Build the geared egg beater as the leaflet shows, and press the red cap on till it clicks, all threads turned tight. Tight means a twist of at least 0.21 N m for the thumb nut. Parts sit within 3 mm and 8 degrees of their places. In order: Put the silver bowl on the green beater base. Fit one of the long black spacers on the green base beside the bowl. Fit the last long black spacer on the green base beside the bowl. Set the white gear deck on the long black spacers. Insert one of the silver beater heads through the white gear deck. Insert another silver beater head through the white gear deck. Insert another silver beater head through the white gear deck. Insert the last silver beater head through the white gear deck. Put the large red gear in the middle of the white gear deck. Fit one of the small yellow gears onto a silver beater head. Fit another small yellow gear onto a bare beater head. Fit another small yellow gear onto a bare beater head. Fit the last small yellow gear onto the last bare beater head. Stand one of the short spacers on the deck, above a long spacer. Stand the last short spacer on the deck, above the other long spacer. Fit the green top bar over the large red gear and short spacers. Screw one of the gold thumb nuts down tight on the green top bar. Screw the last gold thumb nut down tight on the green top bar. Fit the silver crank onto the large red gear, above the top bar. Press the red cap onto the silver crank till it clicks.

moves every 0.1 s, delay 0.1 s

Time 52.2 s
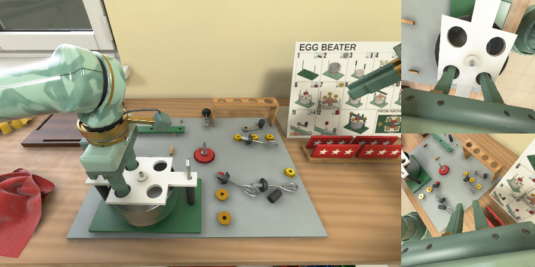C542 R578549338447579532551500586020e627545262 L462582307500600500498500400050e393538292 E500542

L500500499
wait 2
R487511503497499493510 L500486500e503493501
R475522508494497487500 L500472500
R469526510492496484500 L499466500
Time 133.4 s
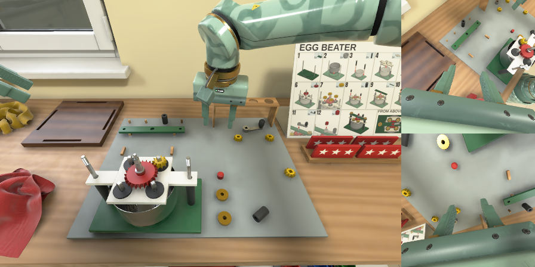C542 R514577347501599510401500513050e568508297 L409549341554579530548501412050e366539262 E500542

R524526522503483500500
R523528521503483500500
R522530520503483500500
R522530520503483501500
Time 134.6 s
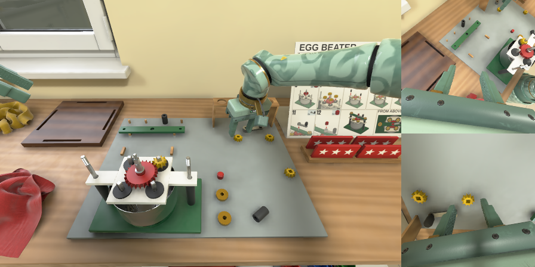C542 R532599363495598517405500469050e577524300 L409549341554579530548501412050e366539262 E500542

R497514500
R499512501500501501500
R500508501
R500505500500501500500
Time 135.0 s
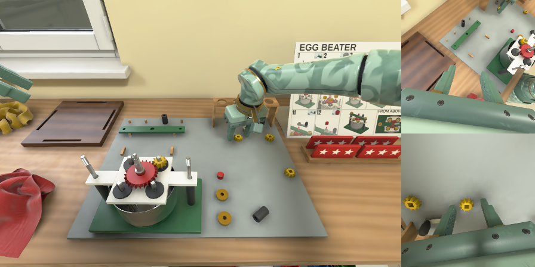C542 R531605364495598517404500472050e576528301 L409549341554579530548501412050e366539262 E500542

R500502500
hold
hold
R500499499500500500460
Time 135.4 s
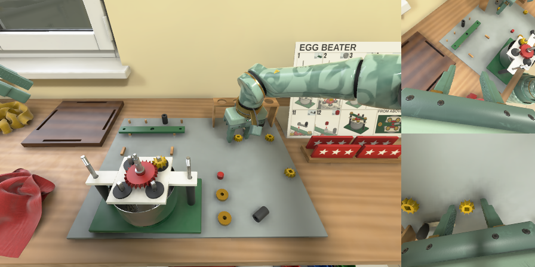C542 R531606364495598517404500472050e576528301 L409549341554579530548501412050e366539262 E500542

R500499499500500500460
R500499499500500500460
R500500500500500500490
R500499500500500500490
R500499499500500500490
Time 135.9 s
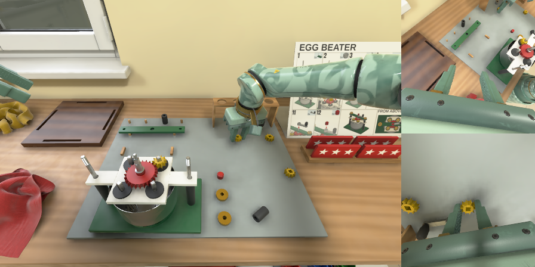C542 R531606364495598517404500472027e576528301 L409549341554579530548501412050e366539262 E500542

hold
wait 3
R500490500
R499480498500499500500
R495470492500497500500
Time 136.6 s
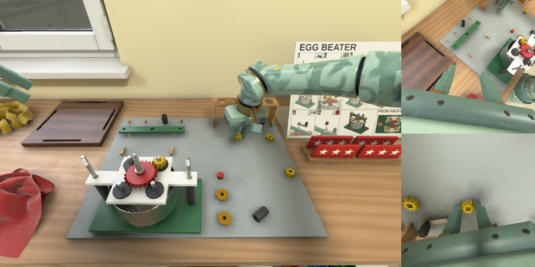C542 R531602364495598517404500472027e576525301 L409549341554579530548501412050e366539262 E500542

R490464485500495500500
R485459479500494500500
R483457476500493500500e500468490 Le500500500
R482456475500492500500
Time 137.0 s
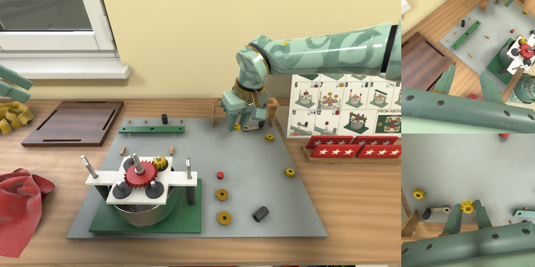C542 R525585356494598517407500464027e578513297 L409549341554579530548500412050e366539262 E500542

R481456474499491500500
R481457473499491500500
R479460470499491500500
R475466466500491500500
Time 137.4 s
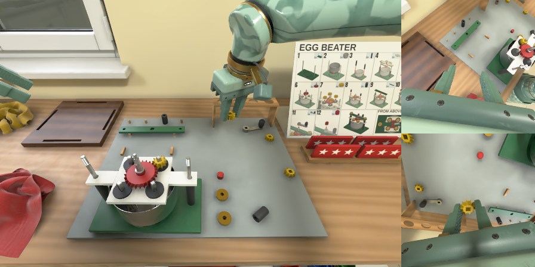C542 R516567345491598516412500452027e577502292 L409549341554579530548500412050e366539262 E500542

R473473463500491500500
R471481460499491500500
R469489458499492500500
R468496456500492500500
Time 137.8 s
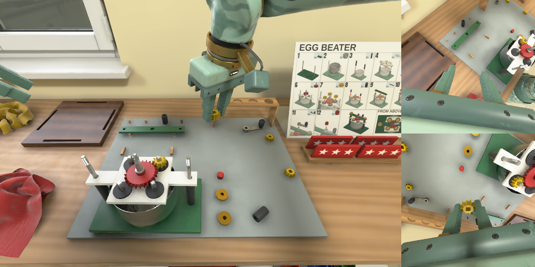C542 R503558328490598515419500441027e573495288 L409549341554579530548501412050e366539262 E500542

R468499456500492500500
R468500456499492500500
R468501456499491500500
R469504457500491500500
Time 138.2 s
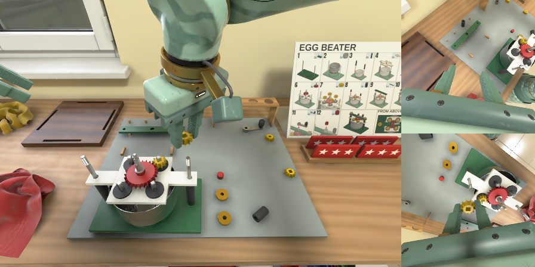C542 R489558309489598513428501431027e564492288 L409549341554579530548501412050e366539262 E500542

R472509460500491501500
R482520475499493501500
R493527490499496501500e489510507
R499520498
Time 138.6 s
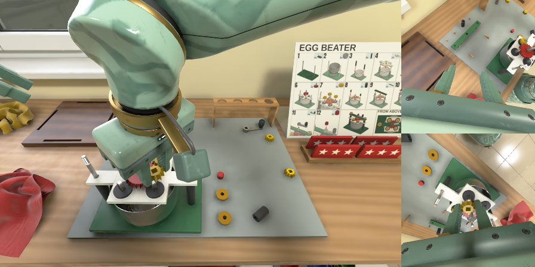C542 R480566298487598512435500424027e557494289 L409549341554579530548501412050e367539262 E500542

R500506499500499500500
hold
hold
R497503505
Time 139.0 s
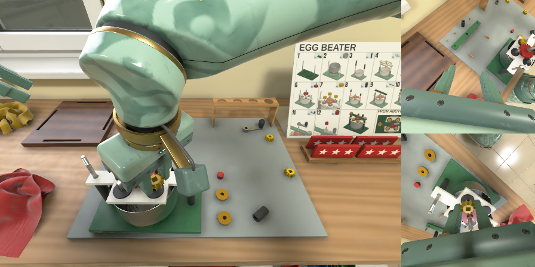C542 R480568298487598512436500424027e556494290 L409549341554579530548501412050e367539262 E500542

R493507509
R493508508
R495507504500500501500
R498506501
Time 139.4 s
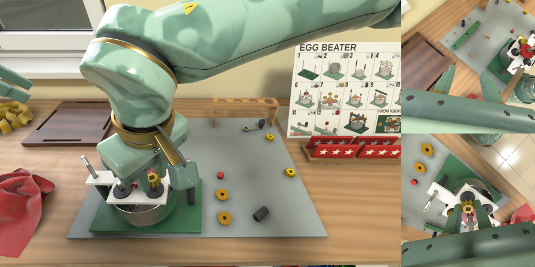C542 R477571301487598511436500424027e554497291 L409549341554579530548501412050e367539262 E500542

R500506500500502500500
R500507500500507500500
R500507500500512500500
R501507499500509500500
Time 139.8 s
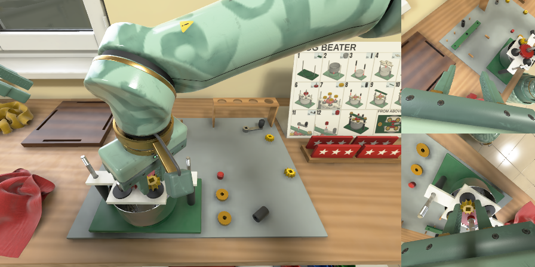C542 R477574301488598512428500430027e552498292 L409549341554579530548501412050e367539262 E500542

R501506499
R500506500500501500500
R500506500
hold
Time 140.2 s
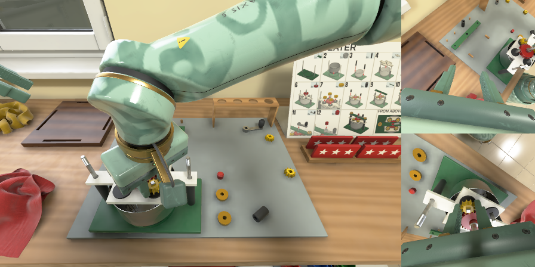C542 R477577301488598513426500433027e551499292 L409549341554579530548501412050e366539262 E500542

hold
hold
hold
R500500499500500500513
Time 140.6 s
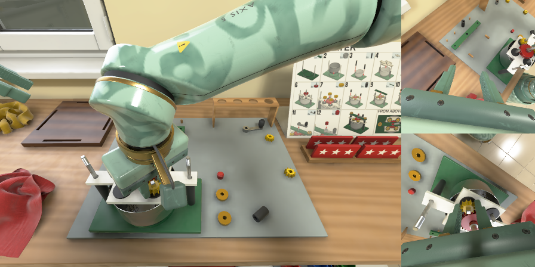C542 R477577301488598513426500433027e552499292 L409549341554579530548501412050e367539262 E500542

hold
hold
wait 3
R510488495500501500510
R520477489500503499500
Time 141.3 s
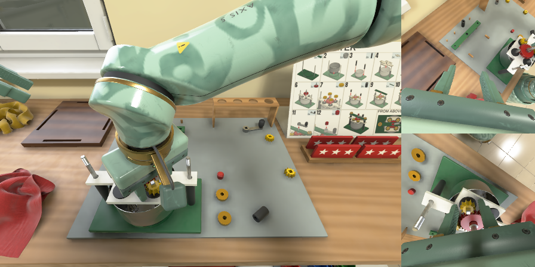C542 R478577301488598513426500433040e553498292 L409549341554579530548501412050e367539262 E500542

R532477484499505499500
R541483482498506499500
R547489489498507498500
R550492497498508498500
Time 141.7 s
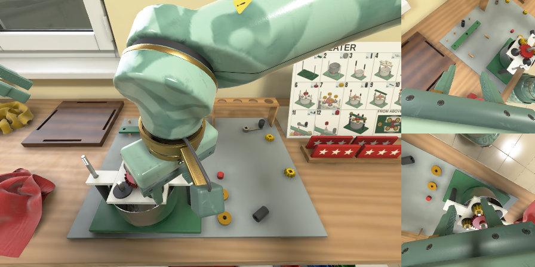C542 R492568294490599512421499439050e569492287 L409549341554578530548501412050e367539262 E500542

R550495505498508498500
R550497511498508498500e543500485
R549499515498508498500
R549499517498507498500
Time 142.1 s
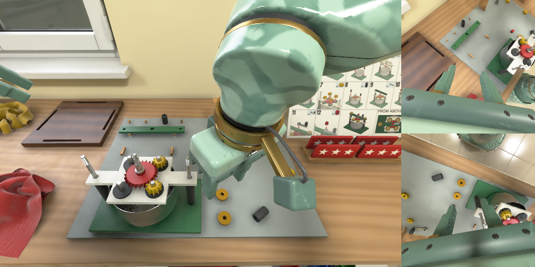C542 R514567297493599510414499449050e588493281 L409549341554578530548501412050e366539262 E500542

R548500517498507498500
R548500517498507498500
R548501518498508498500
R547504519498508498500
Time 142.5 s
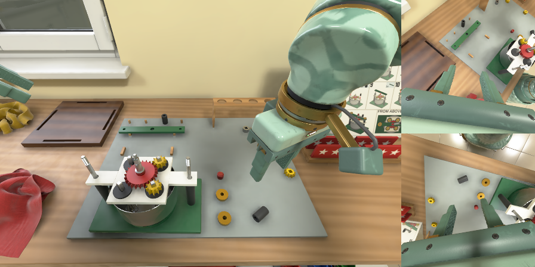C542 R534567304495600507409499458050e604497273 L409549341554578530548501412050e366539262 E500542

R544511521498508498500
R540518523498508498500e520521496
R532527525498508499500
R524535526498509499500
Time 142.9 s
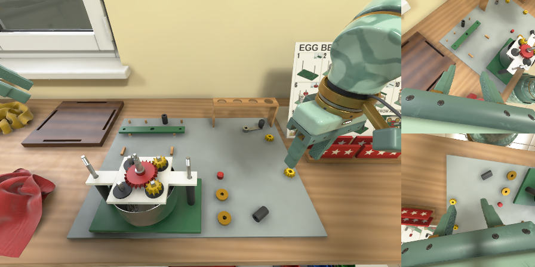C542 R552573313498600504405499469050e612506271 L409549341554579530548501412050e366539262 E500542

R517540526499508499500
R512542525499507499500
R510543524498507499500
R509541523498507499500
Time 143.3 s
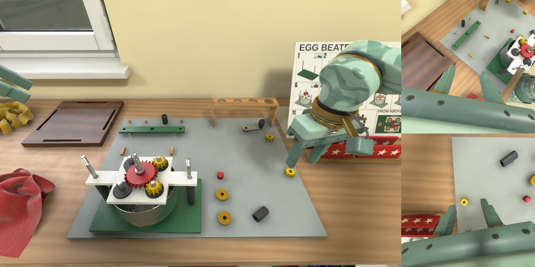C542 R559590324499600501402499480050e611515278 L409549341554579530548501412050e366539262 E500542

R506526515500505499500
hold
hold
hold
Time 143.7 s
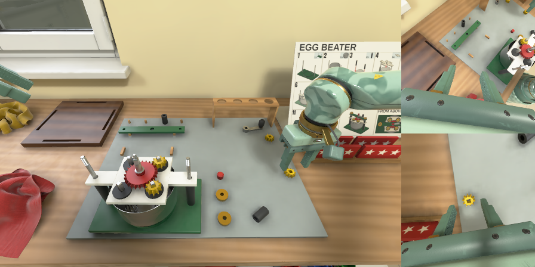C542 R562599329500600500401500486050e609518281 L409549341554579530548501412050e366539262 E500542

R499508499500497500500
R498516498500494500500
R498516498500495500500
R499513499
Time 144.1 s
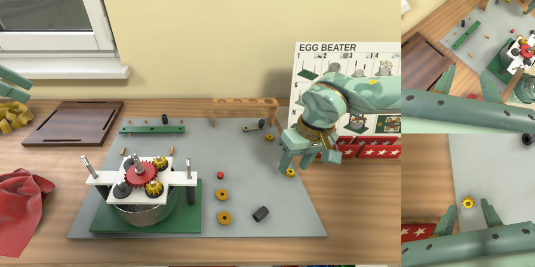C542 R561603328500600500402500480050e609521282 L409549341554579530548501412050e366539262 E500542

R500508500
R500505500
R500503499
hold
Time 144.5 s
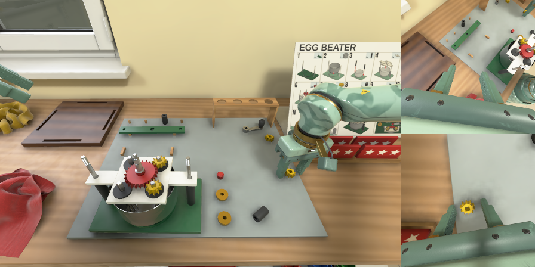C542 R561607328500600500402500480050e608522283 L409549341554579530548501412050e366539262 E500542

hold
R500499500500500500460
R500499500500500500460
R500499500500500500460
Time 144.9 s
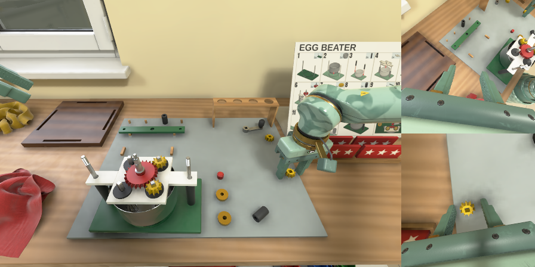C542 R561607328500600500402500480033e608522283 L409549341554579530548501412050e366539262 E500542

R500499500500500500490
R500499499500500500490
R500499499501500500490
hold
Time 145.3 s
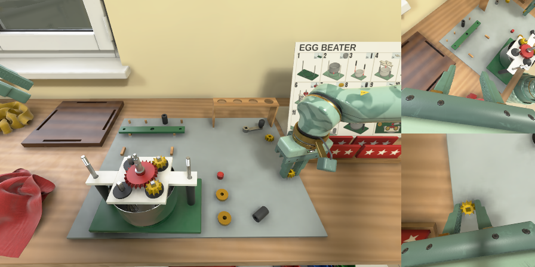C542 R561607328500600500402500480027e609522283 L409549341554579530548501412050e366539262 E500542

hold
R500500500
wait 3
R500490499
R499480499
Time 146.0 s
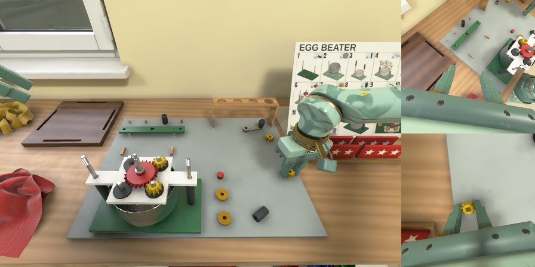C542 R561607328500600501402500480027e609521283 L409549341554579530548501412050e366539262 E500542

R491472496499503500500
R482467493499506500500
R474464491500507500500
R469462490500509500500
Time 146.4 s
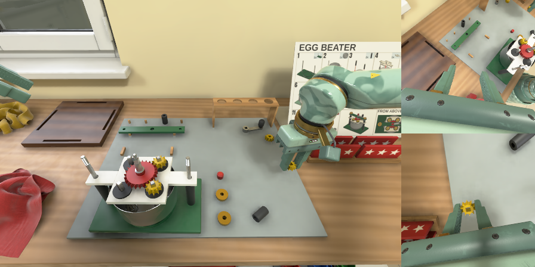C542 R555594327500600500401500486027e607515282 L409549341554579530548501412050e366539262 E500542

R468460489499510500500
R467460489499509500500
R467461489500509500500
R467462489500510500500
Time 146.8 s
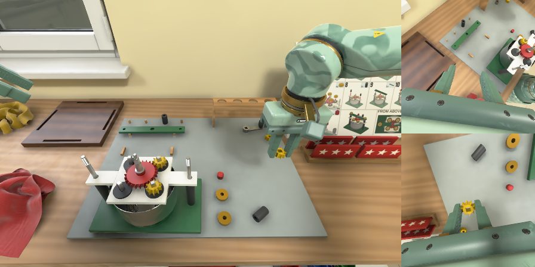C542 R541577322500600500400500499027e599505283 L409549341554579530548501412050e366539262 E500542

R464465488500510500500
R461469487500510500500
R457475486500510501500
R454483485500510501500e465487506
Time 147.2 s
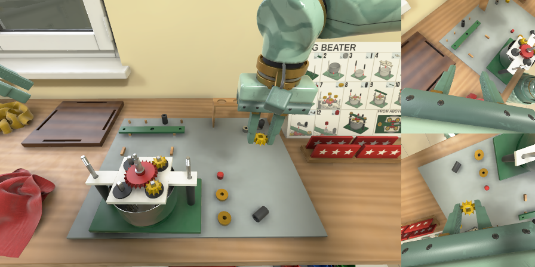C542 R525562318500600501401500515027e587498286 L409549341554579530548501412050e366539262 E500542

R452490484500510500500
R450495484500510500500
R451498484500510501500
R451500483500509501500
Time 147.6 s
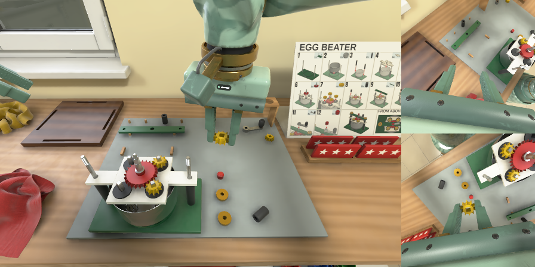C542 R503558311501600500405501530027e569494289 L409549341554579530548501412050e367539262 E500542

R450500484500509501500
R450500484500510501500
R451500484500510501500
R451501484500509501500
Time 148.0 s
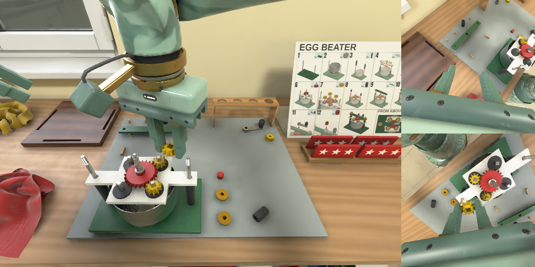C542 R481558305500600500410500544027e549495289 L409549341554579530548501412050e367539262 E500542

R451505484500510501500
R455510486500510501500
R472520492500508501500
R490527497501505501500
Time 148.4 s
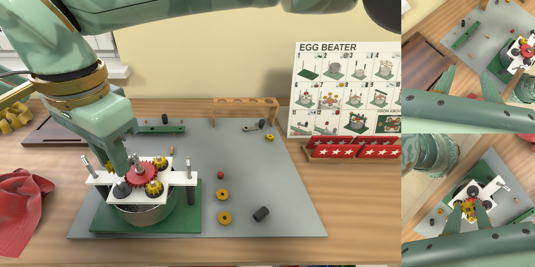C542 R461561299500600500417500556027e532499287 L409549341554579530548501412050e367539262 E500542

R499519500
hold
R501500500500500500500
hold
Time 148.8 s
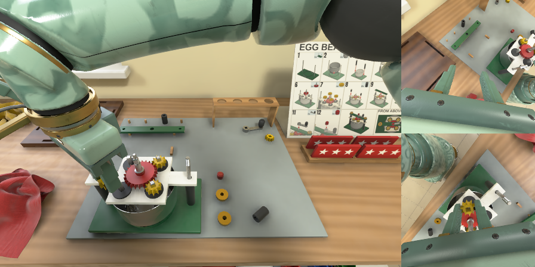C542 R460568298499600500419499559027e531501289 L409549341554579530548501412050e366539262 E500542

hold
hold
hold
R501499501
hold
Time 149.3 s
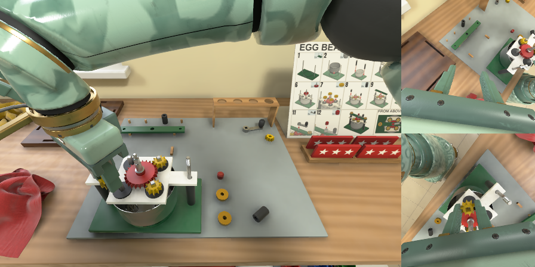C542 R460568298499600500419499559027e531501289 L409549341554579530548501412050e367539262 E500542

R500500500
hold
hold
R503504503500498500500
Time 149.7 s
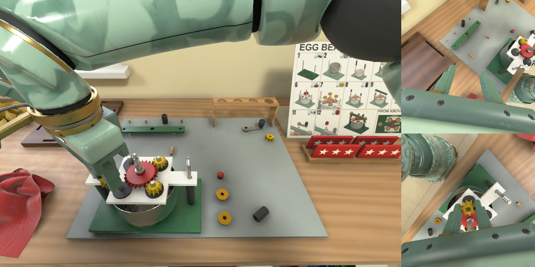C542 R460568299499600500419499559027e531502289 L409549341554579530548501412050e367539262 E500542

R505509506500497499500
R504509505501497500500
R502507502501499500500
R501506500500502500500
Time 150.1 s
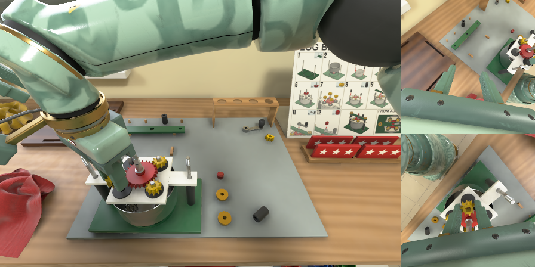C542 R462571301500600501417499556027e532503290 L409549341554579530548500412050e367539262 E500542

R501507499500506500500
R501506499500511500500
R500505499500514500500
R500506499500510500500
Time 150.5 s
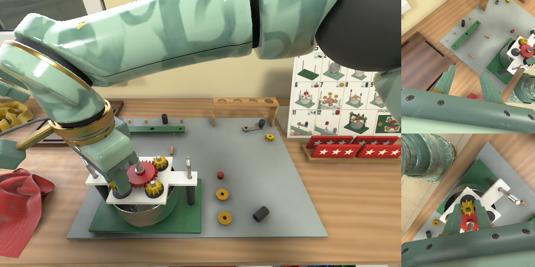C542 R462574301500600501424499565027e532505291 L409549341554579530548501412050e367539262 E500542

R500506500
R500506500
R500506499
R501504499
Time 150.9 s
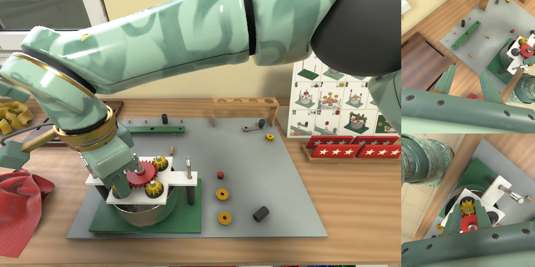C542 R462577301500600501428500570027e531506291 L409549341554579530548501412050e367539262 E500542

hold
hold
hold
R500500500500501500513
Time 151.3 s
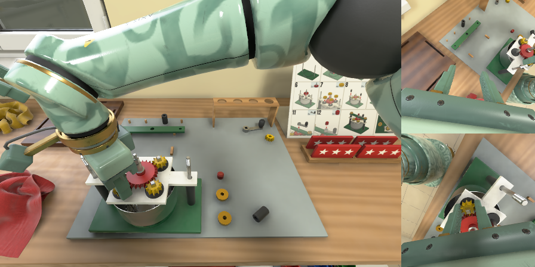C542 R462578301500600501428499570027e532506291 L409549341554579530548501412050e367539262 E500542

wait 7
R500499499
hold
hold
hold
R500481499501498499510
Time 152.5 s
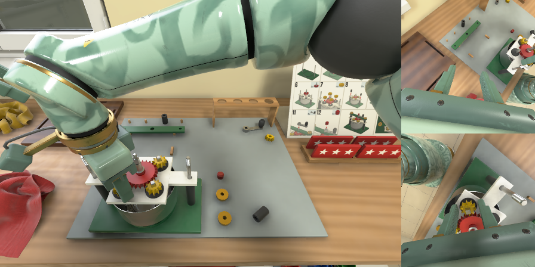C542 R462578301500600501429499570040e531506291 L409549341554579530548501412050e367539262 E500542

R501462500501495499500
R505453502502491498500
R511453506502489498500
R524463515503487498500
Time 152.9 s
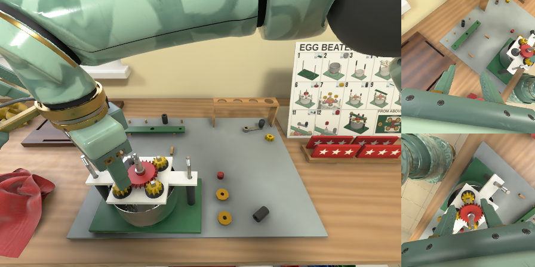C542 R463562302502600503422499563050e533497286 L409549341554578530548501412050e367539262 E500542

R537477524504486498500
R545489528503487498500
R547495529503489498500
R546499529503489498500
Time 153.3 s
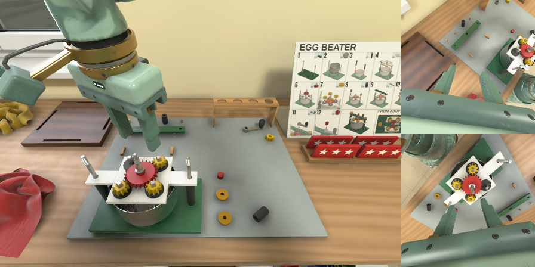C542 R480553312503600508412499547050e549492287 L409549341554579530548501412050e366539262 E500542

R546499530504489498500
R546500529504489498500
R546499529504489499500
R546500529503489499500
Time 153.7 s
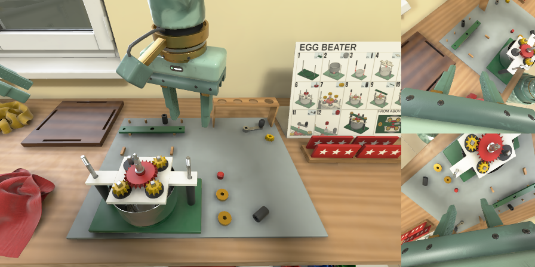C542 R500553324504599514405499531050e566492287 L409549341554578530548501412050e366539262 E500542

R546501529503489498500
R545506529504489498500
R543512528504488499500
R541520526504488500500
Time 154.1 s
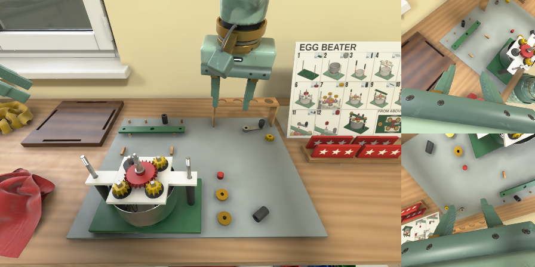C542 R520555337503598520401500514050e581496287 L409549341554578530548501412050e366539262 E500542

R538527524504489500500
R534533522504489500500e525519501
R530537520504489500500
R529539519504489500500
